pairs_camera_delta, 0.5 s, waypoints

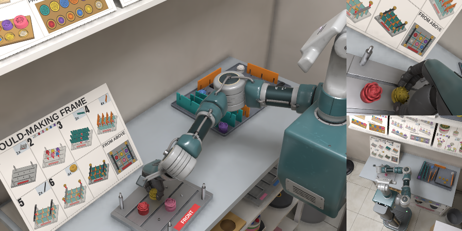R -56 227 1315, 1 79 61, -56 -51 66, 26, tips 15 26 124, 24 67 125, 6 67 125, -10 43 56, -22 42 51. Base. Camera 1034, -1 -79 -61

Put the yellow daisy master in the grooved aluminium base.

position x=+3 y=+11 z=+9 grip=-15 thumb thumb_x=+0 thumb_y=+11 thumb_z=-3 index index_x=-1 index_y=-5 index_z=-1 middle middle_x=+0 middle_y=-6 middle_z=-2 ring ring_x=+0 ring_y=-1 ring_z=+1 little little_x=+1 little_y=+0 little_z=+0 | base forward=+0 left=+0 turn_left=+0.0
